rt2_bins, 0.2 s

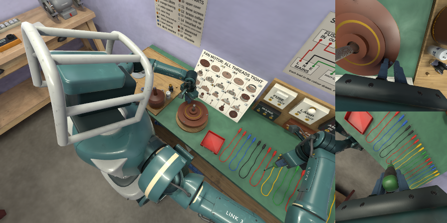R 401 -508 272, 0 0 -100, 89 -46 0, 29. L 495 32 91, 0 0 -100, 17 99 0, 16. Base. Camera -10 -288 928, 36 37 -85, 67 -74 -3

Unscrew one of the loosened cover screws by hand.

0 128 128 128 128 128 128 254 128 128 128 128 128 91 240 128 128 128
